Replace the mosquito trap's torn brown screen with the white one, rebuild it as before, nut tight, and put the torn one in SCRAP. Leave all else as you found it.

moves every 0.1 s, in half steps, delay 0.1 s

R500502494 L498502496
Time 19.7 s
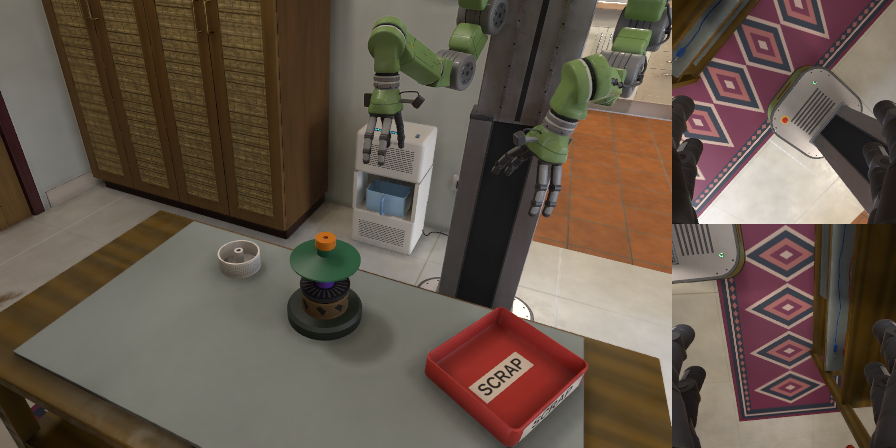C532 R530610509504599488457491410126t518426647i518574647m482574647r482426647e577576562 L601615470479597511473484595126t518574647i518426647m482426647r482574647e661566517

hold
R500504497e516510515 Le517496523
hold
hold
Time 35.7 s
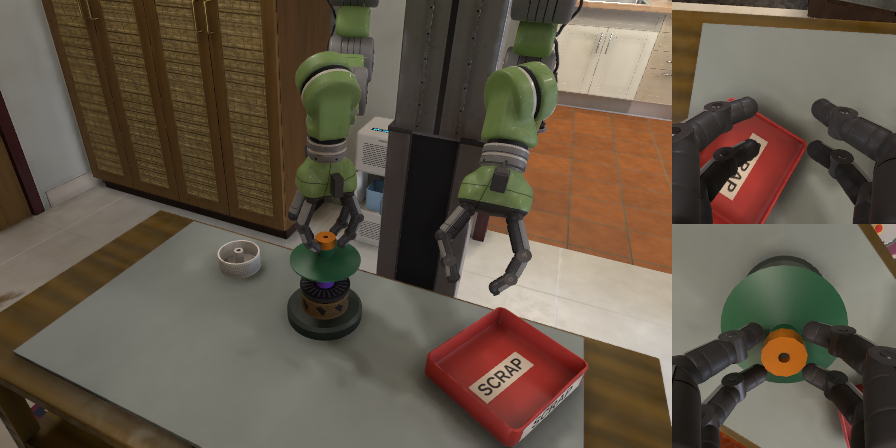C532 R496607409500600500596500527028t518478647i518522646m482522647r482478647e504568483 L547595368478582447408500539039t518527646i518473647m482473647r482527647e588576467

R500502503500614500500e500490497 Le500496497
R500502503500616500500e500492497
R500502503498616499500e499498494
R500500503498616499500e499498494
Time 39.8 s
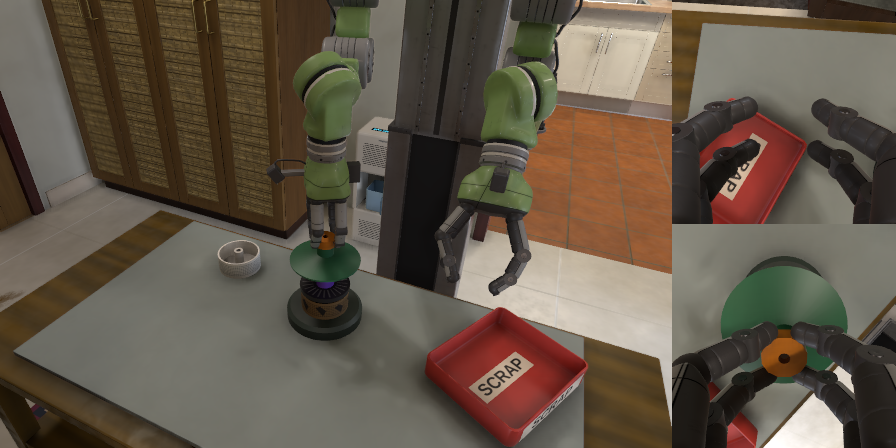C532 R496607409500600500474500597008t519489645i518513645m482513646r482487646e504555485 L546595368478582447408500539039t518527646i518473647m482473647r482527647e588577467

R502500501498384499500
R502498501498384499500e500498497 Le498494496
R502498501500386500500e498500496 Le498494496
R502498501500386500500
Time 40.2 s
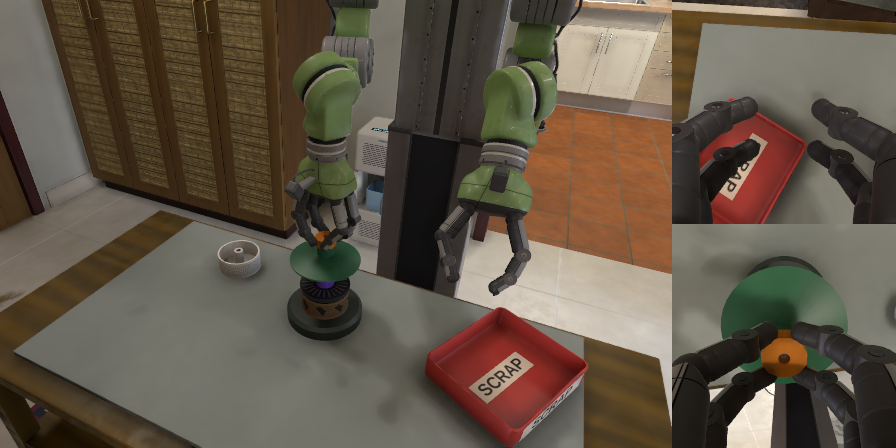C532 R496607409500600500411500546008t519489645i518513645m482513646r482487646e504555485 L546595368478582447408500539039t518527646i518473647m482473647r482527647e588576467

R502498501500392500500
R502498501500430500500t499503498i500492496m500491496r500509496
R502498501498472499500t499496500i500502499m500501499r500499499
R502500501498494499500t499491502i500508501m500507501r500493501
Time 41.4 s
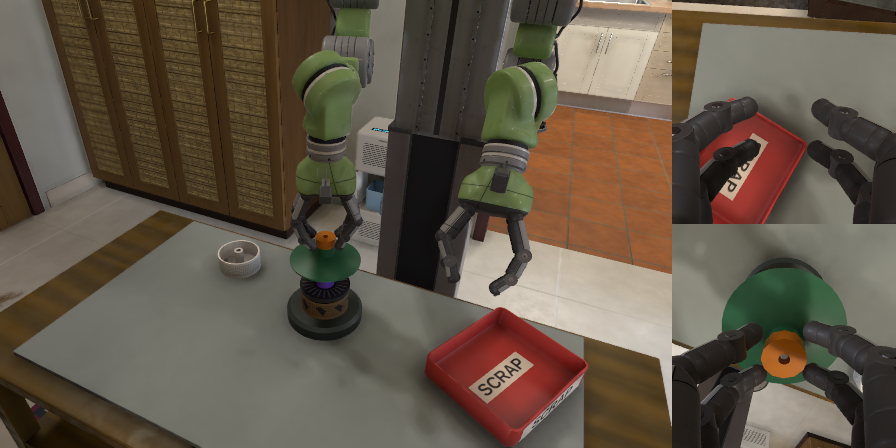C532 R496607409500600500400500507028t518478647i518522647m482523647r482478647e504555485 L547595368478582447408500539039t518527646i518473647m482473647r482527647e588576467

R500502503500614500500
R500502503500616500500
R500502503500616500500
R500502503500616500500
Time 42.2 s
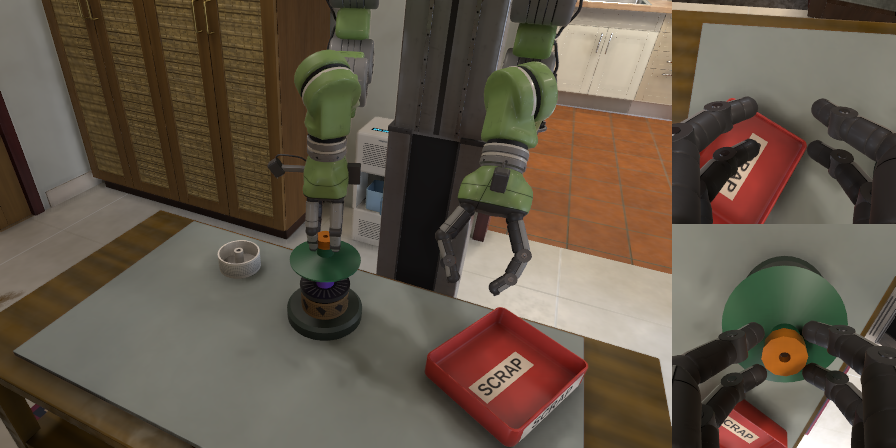C532 R496607409500600500517500599027t518478647i518522647m482522647r482478647e504564484 L547595368478582447408500539039t518527646i518473647m482473647r482527647e588576467

R500502503500614500500
R502502501500614500500
R500502500500616500500e501500493
R500502503500616500500
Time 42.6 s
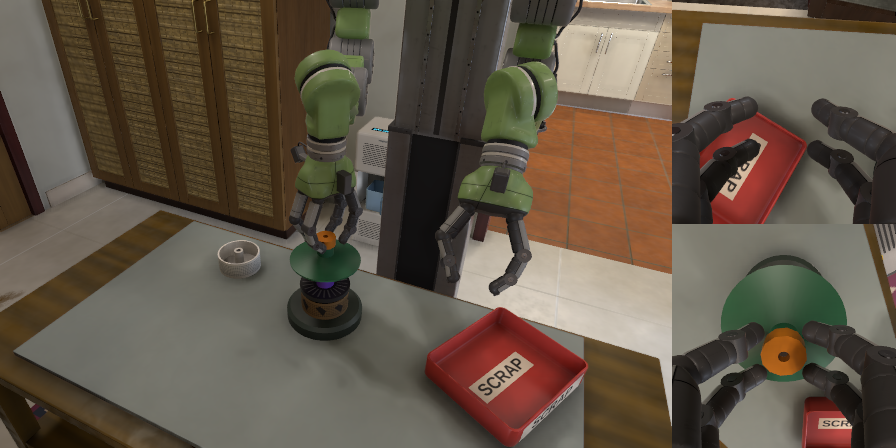C532 R496607409500600500584500554027t518478647i518522647m482522647r482478647e504568483 L547595368478582447408500539039t518527646i518473647m482473647r482527647e588576467

R500500503500614500500e500492497 Le500496497
R500502503500614500500e501492496
R499500502500616500500e499492494
R500502503500616500500e499498494
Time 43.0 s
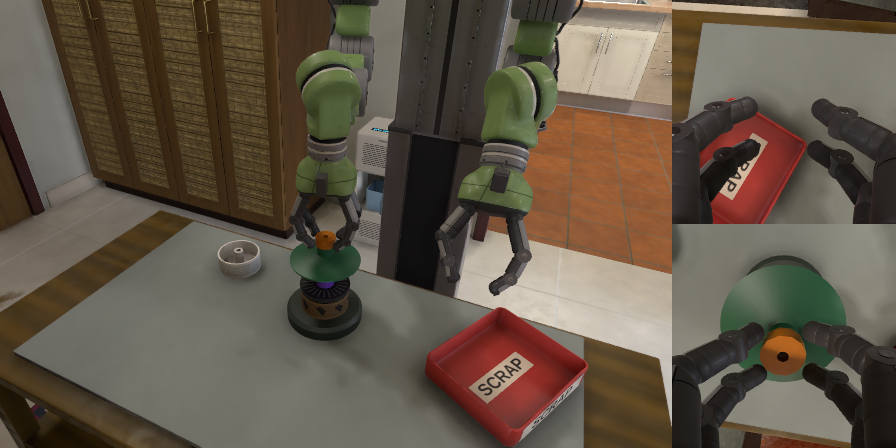C532 R496607409500600500597500474027t518478647i518522647m482522647r482478647e504568483 L547595368478582447408500539039t518527646i518473647m482473647r482527647e588575467

R500502503500616500500e499496494
R499500502498616499500e500494497
R499500502498616499500e500492497
R500502503500614500500e498492499
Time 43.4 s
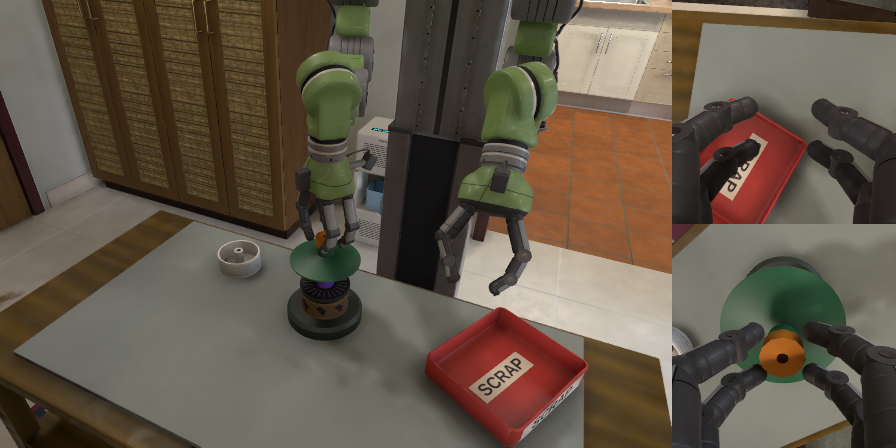C532 R496607409500600500545500411027t518478647i518522647m482522647r482478647e504568482 L547595368478582447408500539039t518527646i518473647m482473647r482527647e588576467

R502502504500614500500e500494497 Le497504495
R500502503500616500500e500496497
R499502502500616500500
R499500502500608500500t500503500i500497500m500497500r500503500
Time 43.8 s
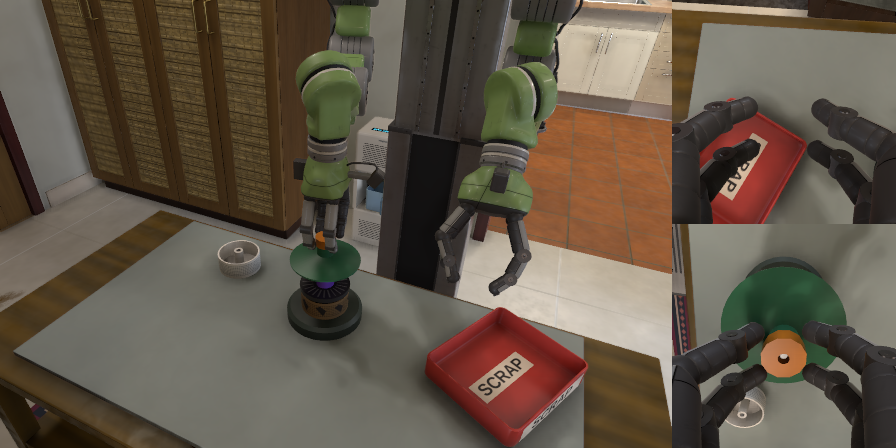C532 R496607409500600500465500406027t518478647i518522647m482522647r482478647e504568483 L547596368478582448408500539039t518527646i518473647m482473647r482527647e588576467

R500500503500570500500t500505500i500494500m500495500r500505500
Rt500505500r500505500
Rt500505500i500495500m500495500r500505500
R500502503497500500500t500501500i500499500m500498500r500502500
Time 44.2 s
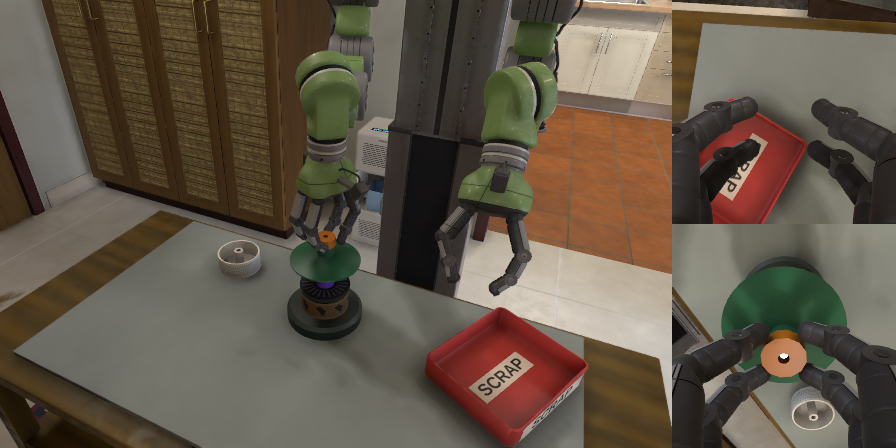C532 R496607409500600501423501437019t518483647i518517647m482519647r482482647e504570482 L547595368478582447408500539039t518527646i518473647m482473647r482527647e588576467

Rt500503499i500494498m500495498r500505498
R499502502500500500500t500506497i500489496m500490496r500510496
Rt500504498i500492497m500493497r500507497
Rt500504498i500493497m500493497r500508497
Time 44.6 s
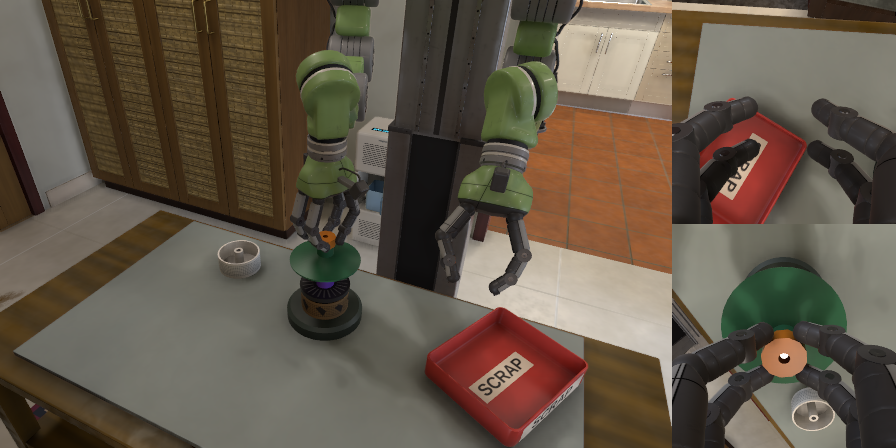C532 R496607409500600500423500437012t518486646i518514646m482516646r482484646e504570482 L547595368478582447408500539039t518527646i518473647m482473647r482527647e588576467

R500500503t500505498i500492496m500492497r500510496
Rt500506498i500491496m500491497r500511496
R500500503500476500500r500511496
R500500503500430500500
R500500503500398500500
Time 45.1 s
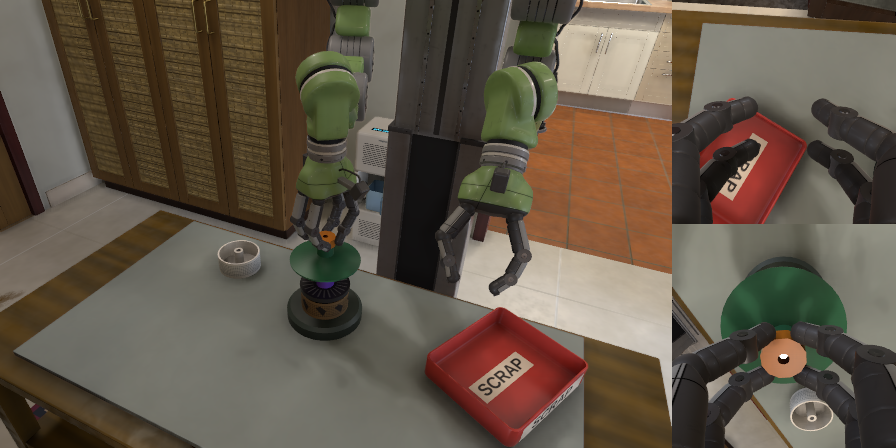C532 R496607409500600500426500432010t519487645i518513645m482514645r482484646e504570482 L547595368478582447408500539039t518527646i518473647m482473647r482527647e588576467

R500500503500386500500i500490496m500491497r500512496
R500498503500384500500t500507497i500488495m500489496r500513495
R500500503500384500500t500508497i500487495m500488495r500515494
R499500502498384499500
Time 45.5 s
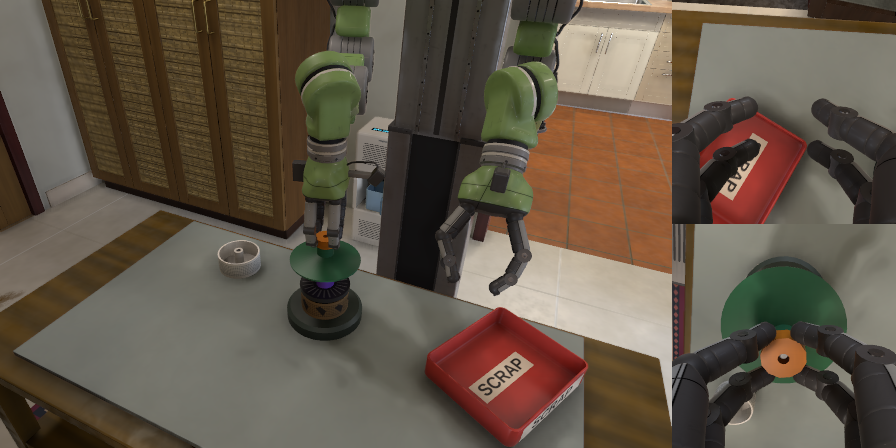C532 R496607409500600501495500400010t519487645i518513645m482514645r482485646e504567483 L547595368478582447408500539039t518527646i518473647m482473647r482527647e588576467

R499498502498386499500t499509497i500486494m500487495r500516494
R499498502500386500500
R499500502499384502500i500485494r500516494
R500500500499384502500m500486495
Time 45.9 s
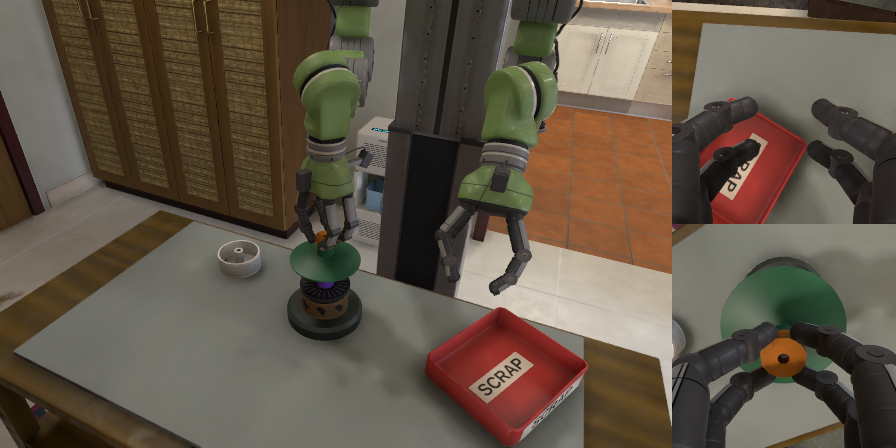C532 R496607409500600500571500429008t519488646i518513645m482514645r482486646e504563484 L547595368478582447408500539039t518527646i518473647m482473647r482527647e588576467

R500498500500384500500
R500498500500384500500t499508497i500486495m500488496r500515495
R500500500500386500500t499507497i500488495m500489496r500514495
R500500500500384500500t499506497i500489495m500490496r500512495
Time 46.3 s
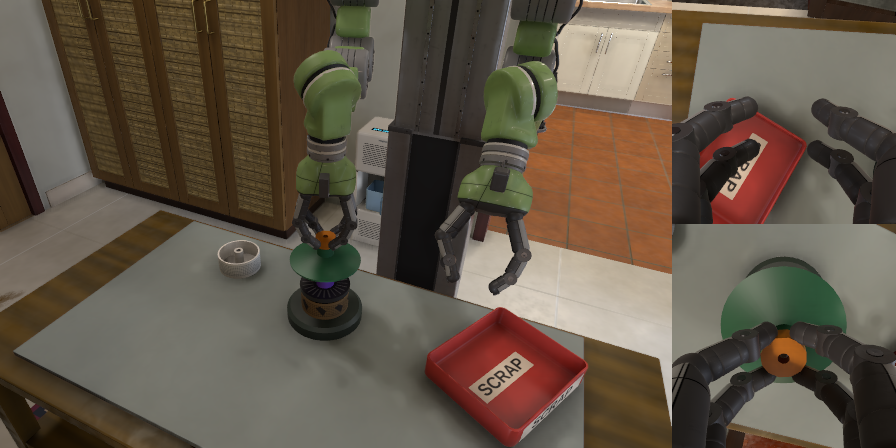C532 R496607409500600500600500505008t519488646i518513646m482513646r482486646e504559485 L546595368478582447408500539039t518527646i518473647m482473647r482527647e588576467

R502500501500384500500t499505498i500490496m500491497r500510496
R502500501498384499500t499504498i500491497m500493497r500509496
R502500501498386499500i500492497e500488500
R502500501499384502500
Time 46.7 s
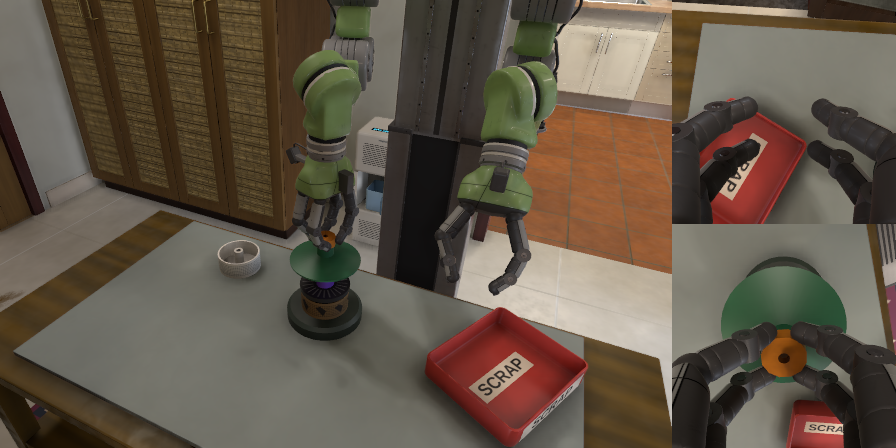C532 R496607409500600500563500577009t519488646i518513646m482514646r482486646e504555485 L546595368478582447408500539039t518527646i518473647m482473647r482527647e588576467

R502500501499384502500i500490496m500491496r500510496e501498496 Le498496496
R502500501500384500500t500506497i500488495m500489495r500512495
R502500501500386500500i500487495m500488496r500513495e499500494 Le498494496
R502500501500384500500t500507497i500486494m500487495r500514494e498498496
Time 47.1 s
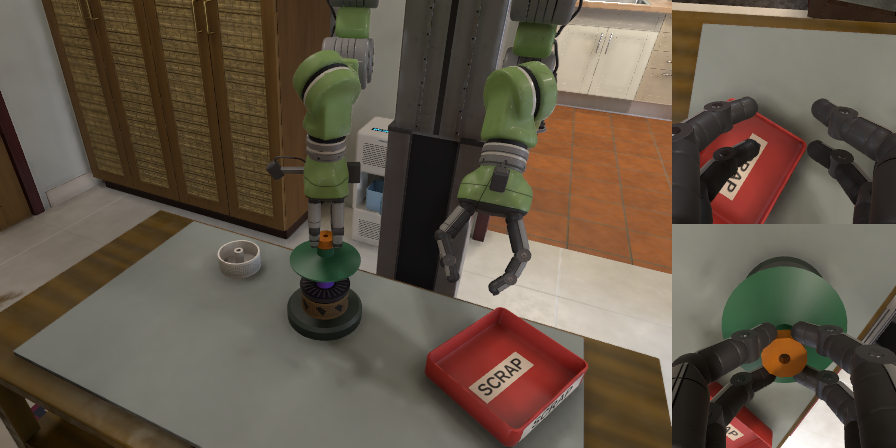C532 R496607409500600500485500599009t519488645i518513646m482514646r482486646e504554485 L546595368478582447408500539039t518527646i518473647m482473647r482527647e588576467

R500500503500384500500t499508497i500485494m500486495r500515494e500498497
R500500503500384500500m501485494e500496497
R500502503500384500500r501516494
R500502503500386500500m501486495
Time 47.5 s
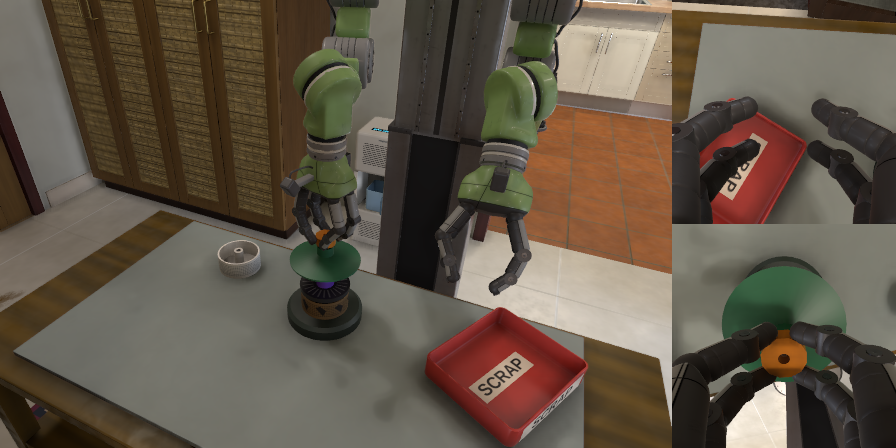C532 R496607409500600500417500555008t519488645i518512646m482514646r482486646e504555485 L547595368478582447408500539039t518527646i518473647m482473647r482527647e588576467

R500500503498386499500m501487495r501515494e500496497 Le498494496
R500500503498410499500t500504499i500493498m500493498r500508498
R500502503500452500500t500500499i500499500m500499500r500500499
Rt500499500i500501500m500501500r500499500
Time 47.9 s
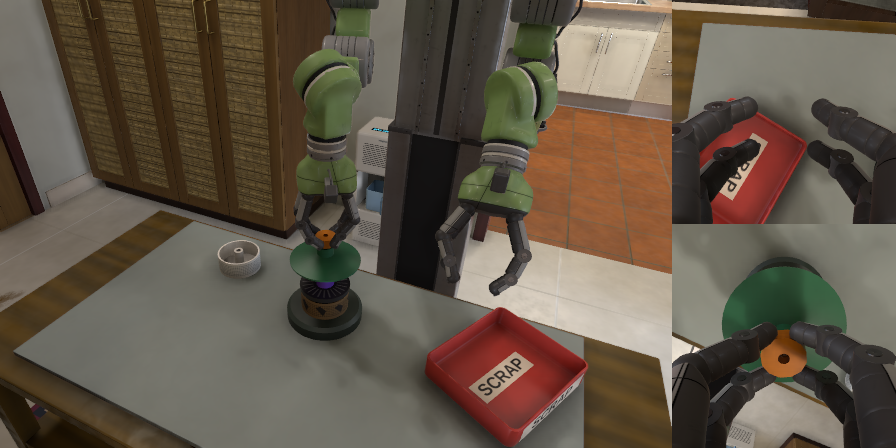C532 R496607409500600500402500482009t519488646i518512646m482514646r482486646e504554486 L547596368478582448408500539039t518527646i518473647m482473647r482527647e588576467

Rt500499499i500501499m500501499r500499499
Rt500498500i500502500m500502500r500499500
Rt500497500i500503500m500503500r500498500
Rt499493501i500507500m500507500r500494500
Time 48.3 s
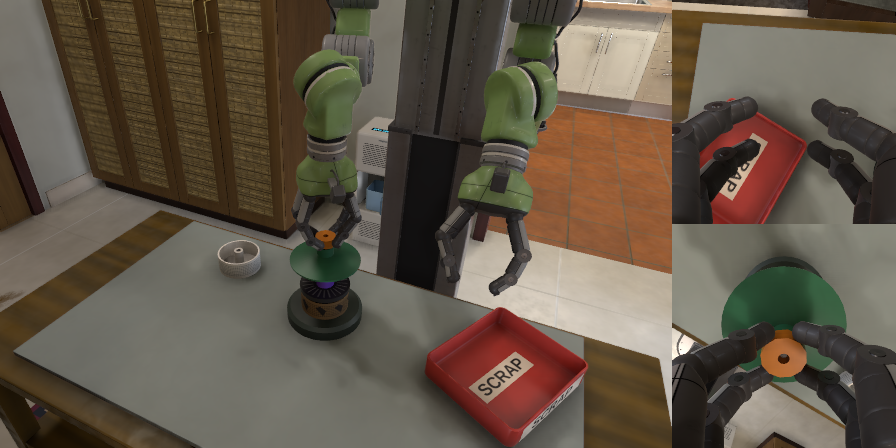C532 R496607409500600500403500475012t519486645i518514646m482516646r482483646e504553485 L547595368478582447408500539039t518527646i518473647m482473647r482527647e588576467

Rt499492501i500508500m500508500r500493500
Rt500495501i500509501m500508501r500496501
R500500503i500503501m500502501
Rm500499500r500501500
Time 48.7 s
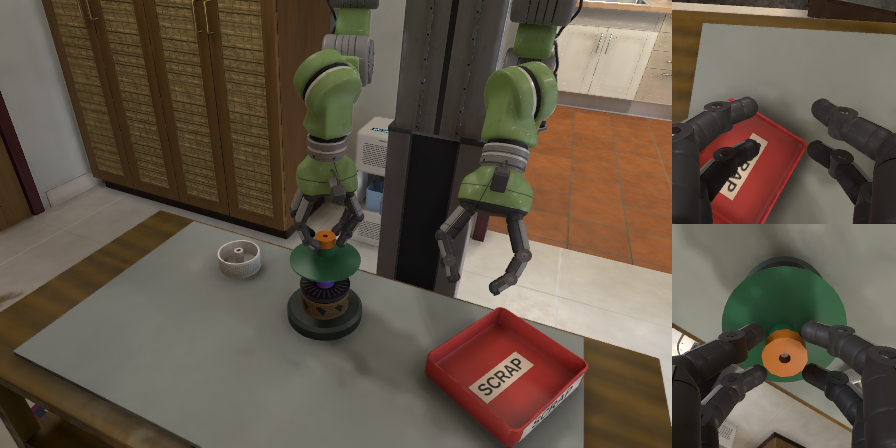C532 R496607409500600500403500476028t518478646i518522646m482523646r482478646e504553485 L547595368478582447408500539039t518527646i518473647m482473647r482527647e588576467

R500500503i500498500m500498500
hold
Rm500499500
R500502503500508500500
R500502503500546500500
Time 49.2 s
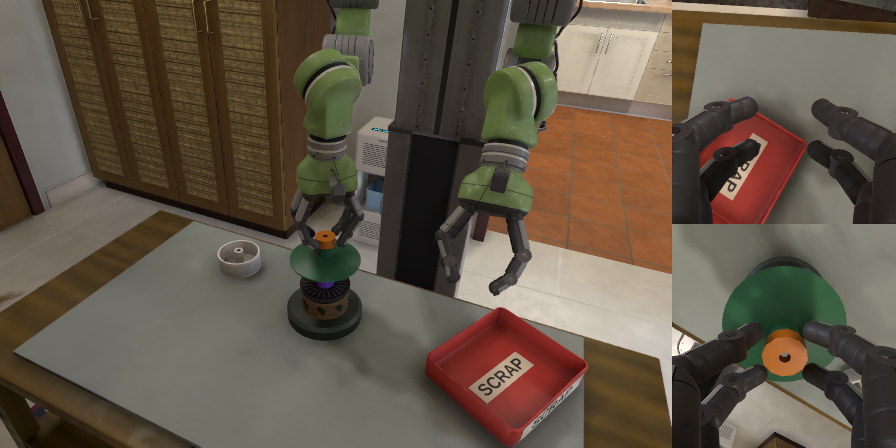C532 R496607409500600500403500476028t519478647i518522647m482522647r482478646e504553486 L547595368478582447408500539039t518527646i518473647m482473647r482527647e588576467

R500500503500588500500
R500500503500610500500
R499502502500614500500
R499502502500614500500
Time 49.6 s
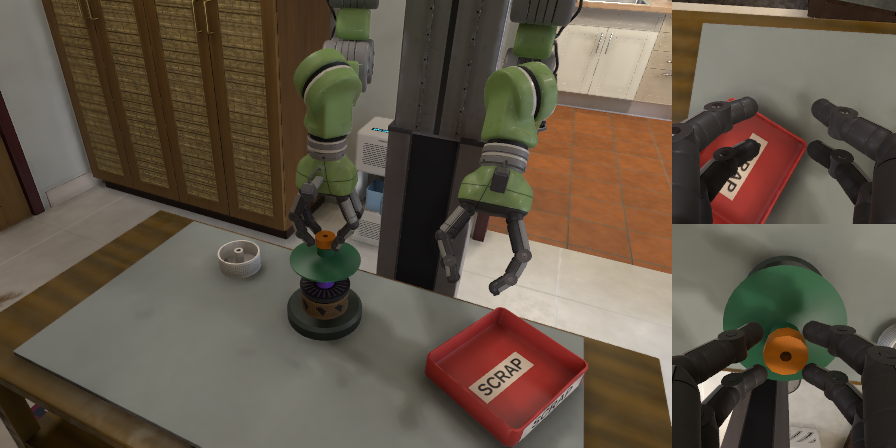C532 R496606409500600500407500537028t519478647i518522647m482522646r482478646e504556485 L547595368478582447408500539039t518527646i518473647m482473647r482527647e588576467

R500502503500616500500
R500500503499616502500
R500500503500616500500
R500502503500616500500
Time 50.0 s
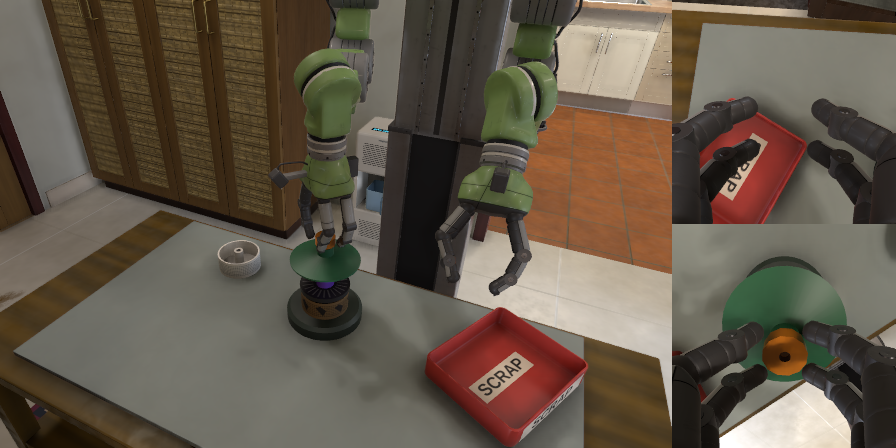C532 R496606409500600500465500594028t519478647i518522647m482522646r482478646e504561484 L547595368478582447408500539039t518527646i518473647m482473647r482527647e588576467

R500502503500614500500
R500502503500614500500
R500500503500616500500
R500502503500616500500e497504495
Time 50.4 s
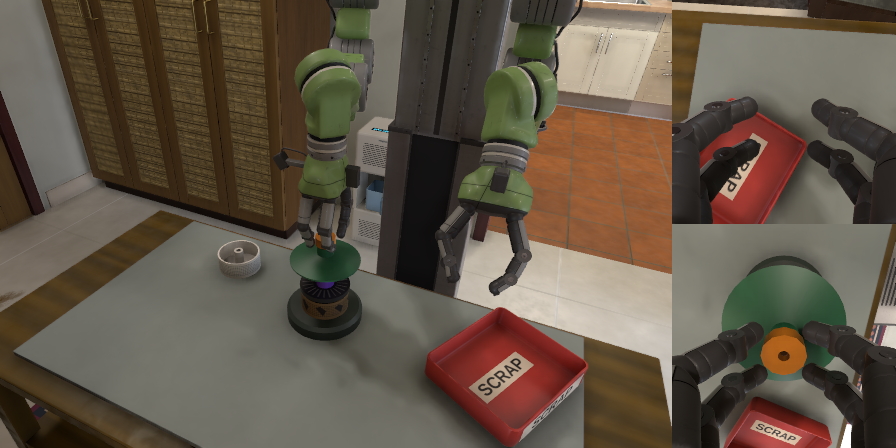C532 R496607409500600500546500589028t519478647i518522647m482522646r482478646e504566483 L547595368478582447408500539039t518527646i518473647m482473647r482527647e588576467

R500502503500614500500
R500502503500614500500e499496494 Le498502496
R500502503500616500500e497492498
R500500503500616500500
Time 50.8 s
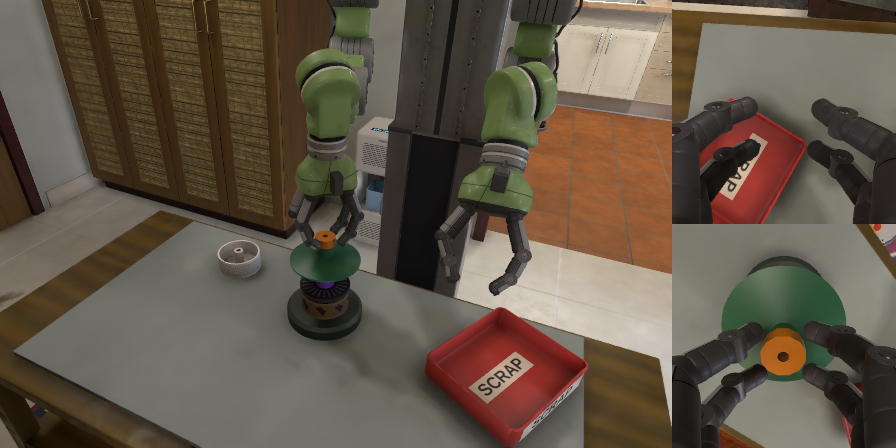C532 R496607409500600500597500525028t519478647i518522647m482522646r482478646e504567483 L547595368478582447408500539039t518527646i518473647m482473647r482527647e588576467

R499502502500614500500e499500494
R500502500500614500500e499496494
R500502503500616500500e501494496
R500500503498616499500e500496497
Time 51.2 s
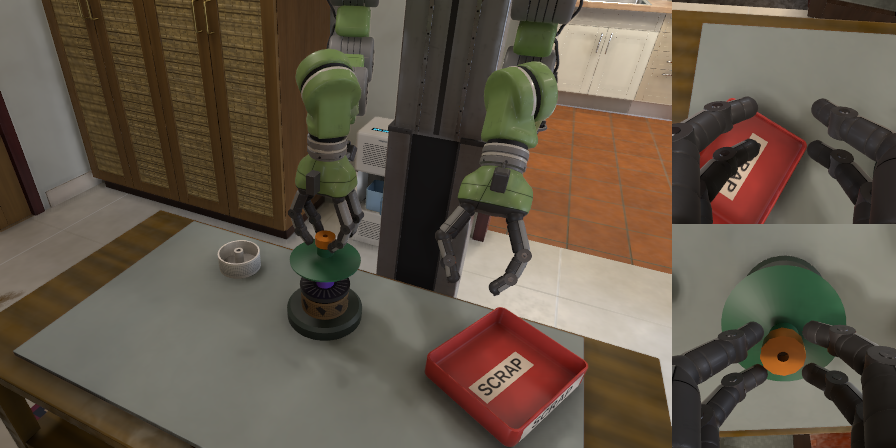C532 R496607409500600500584501446028t519478647i518522647m482522646r482478646e504567483 L547595368478582447408500539039t518527646i518473647m482473647r482527647e588576467

R500500503498616499500e500496497
R500502503500616500500e498494496
R500502503500616500500e500496497
R499502502500614500500e501494496
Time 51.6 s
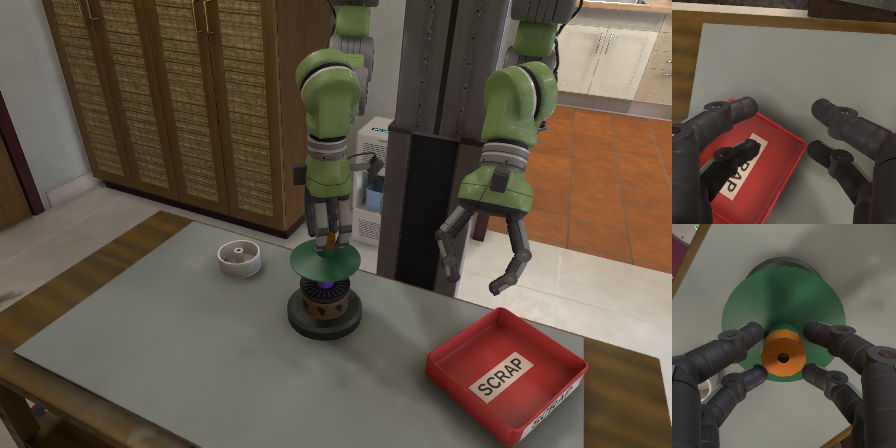C532 R496607409500600500516500401028t519478647i518522647m482522646r482478646e504567483 L547595368478582447408500539039t518527646i518473647m482473647r482527647e588575467

R500502503500608500500t500503500i500497500m500497500r500502500
R500500503500570500500t500505500i500494500m500495500r500504500
R500500503498528499500t500505500r500504500
Rt500505500i500494500m500495500r500504500
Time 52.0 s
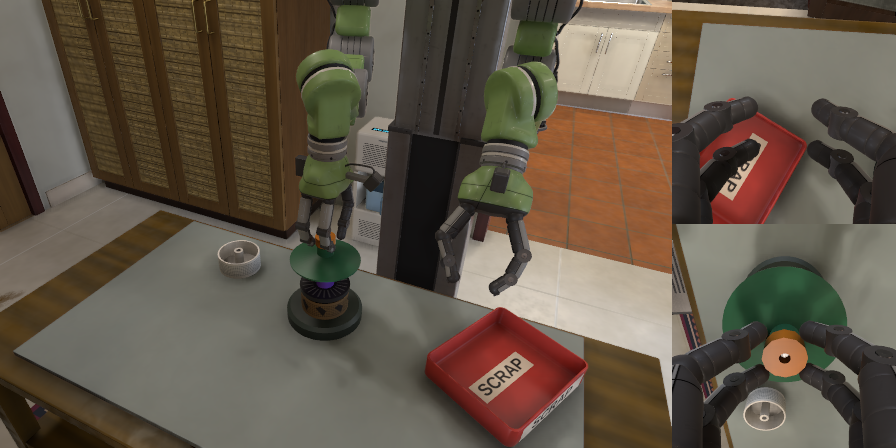C532 R496607409500600501455500411021t519482647i518518647m482519647r482481646e504568482 L547595368478582447408500539039t518527646i518473647m482473647r482527647e588575467

Rm500496500r500504500
Rt500502499i500497499m500497499r500502499
Rt500505498i500492497m500493497r500507498
R499502502500492500500t500509496i500486494m500487494r500513495
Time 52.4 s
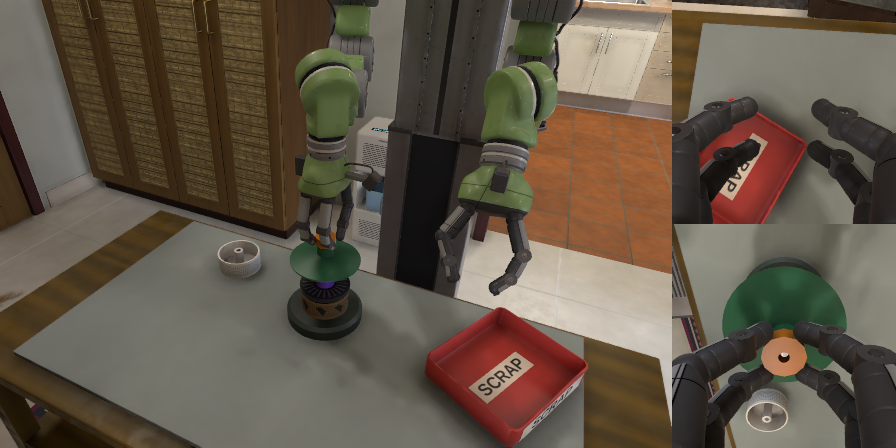C532 R496607409500600500455500411014t519485646i518515647m482516646r482484646e504569482 L547595368478582447408500539039t518527646i518473647m482473647r482527647e588575467

R500500503500454500500t500510496i500484493m500485494r500515494
R500500503499412502500
R500500503499388502500i500487494
R500502503500384500500
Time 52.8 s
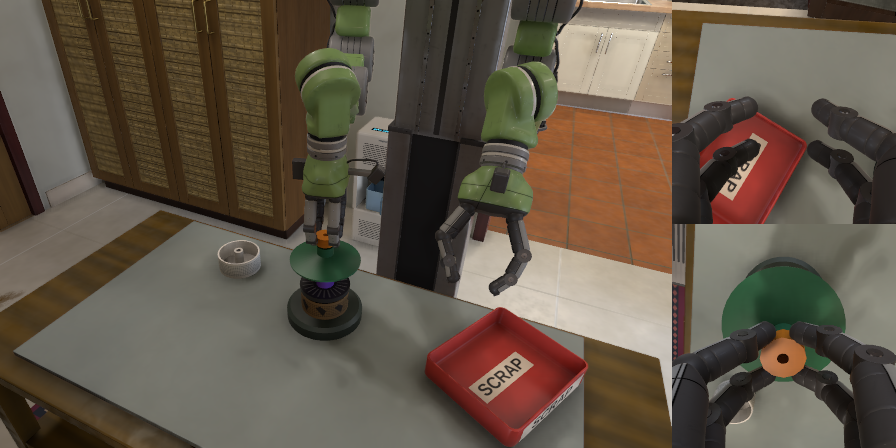C532 R496606409500600500495500400009t519487646i518512646m482513645r482485646e504567483 L547595368478582447408500539039t518527646i518473647m482473647r482527647e588575467

R500502503500386500500
R499502502500386500500
R499500502500384500500
R500500503500384500500
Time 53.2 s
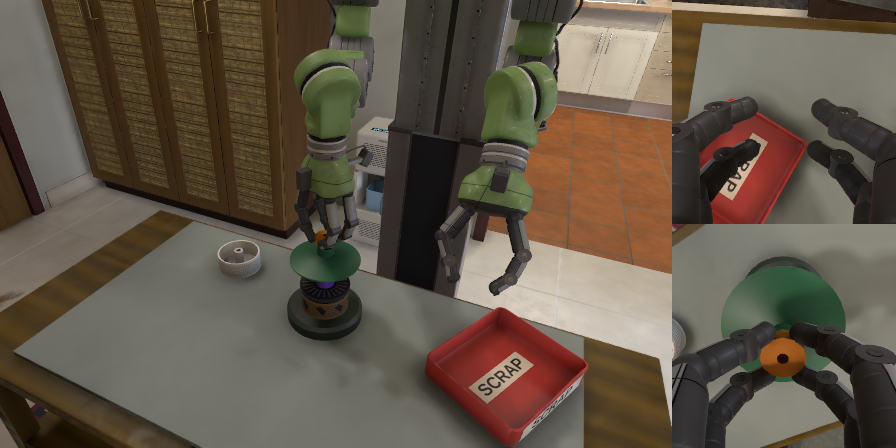C532 R496607409500600500571500429009t519487646i518512645m482513645r482485646e504564484 L547595368478582447408500539039t518527646i518473647m482473647r482527647e588575467

R500500503499384502500
R500502503499386502500
R500502503500386500500
R499500502500384500500
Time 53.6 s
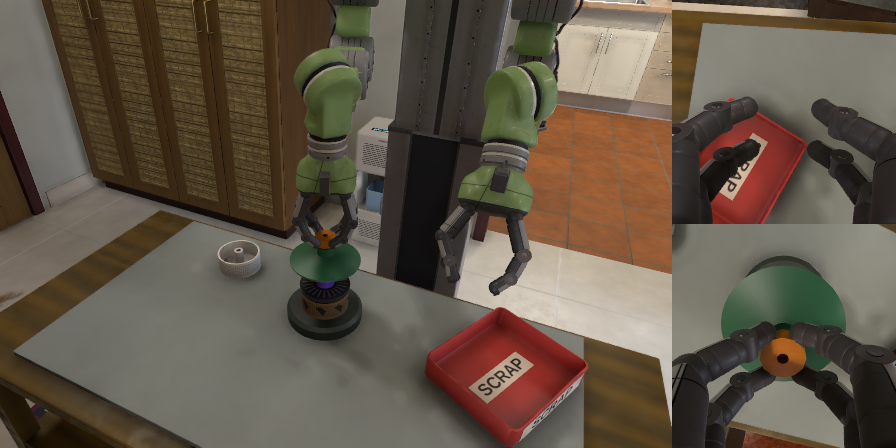C532 R496607409500600500600500505009t519487646i518512645m482513645r482485646e504560485 L547595368478582447408500539039t518527646i518473647m482473647r482527647e588575467

R499500502500384500500
R500500503500384500500
R502502501500384500500
R502502501500386500500e500488497
